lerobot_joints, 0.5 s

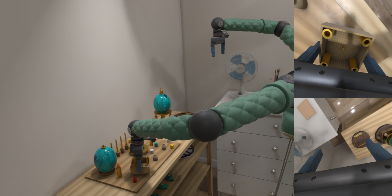R joints 118 40 -95 102 -66 98 -118, 727 -142 1329, 0 0 -100, 0 100 0, 110. L joints 105 85 -123 95 89 -72 56, 636 735 883, 0 0 -100, -71 70 0, 100. Torso joints 700. Base. Camera -373 1497 1644, 73 -62 -30, -67 -74 -9
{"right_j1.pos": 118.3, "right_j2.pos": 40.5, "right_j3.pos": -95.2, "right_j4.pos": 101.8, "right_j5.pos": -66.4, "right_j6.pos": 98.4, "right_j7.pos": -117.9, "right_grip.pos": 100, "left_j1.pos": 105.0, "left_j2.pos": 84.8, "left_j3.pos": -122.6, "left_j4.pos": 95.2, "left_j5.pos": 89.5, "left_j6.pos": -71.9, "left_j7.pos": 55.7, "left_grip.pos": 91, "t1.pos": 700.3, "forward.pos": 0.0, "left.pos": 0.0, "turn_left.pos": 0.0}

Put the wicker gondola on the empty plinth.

{"right_j1.pos": 118.3, "right_j2.pos": 40.4, "right_j3.pos": -95.2, "right_j4.pos": 101.8, "right_j5.pos": -66.4, "right_j6.pos": 98.3, "right_j7.pos": -117.9, "right_grip.pos": 100, "left_j1.pos": 104.7, "left_j2.pos": 81.8, "left_j3.pos": -117.8, "left_j4.pos": 105.4, "left_j5.pos": 88.0, "left_j6.pos": -76.5, "left_j7.pos": 64.8, "left_grip.pos": 85, "t1.pos": 700.4, "forward.pos": 0.0, "left.pos": 0.0, "turn_left.pos": 0.0}
